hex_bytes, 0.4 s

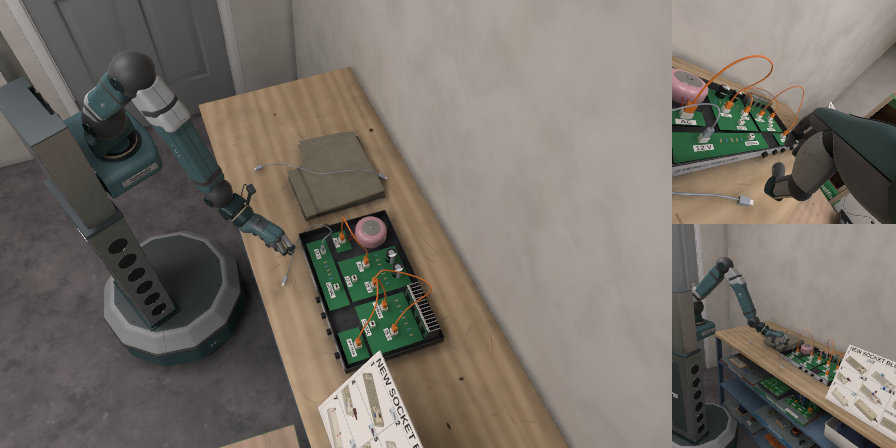R -145 1280 755, 32 93 -18, 76 -37 -54, 18, tips 17 24 106, 17 70 108, 7 43 74. Base. Camera 1410, 0 83 55, 100 0 0

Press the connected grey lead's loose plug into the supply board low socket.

78A82F85082750A3DFD2C8008008008027F2800800800800800800800
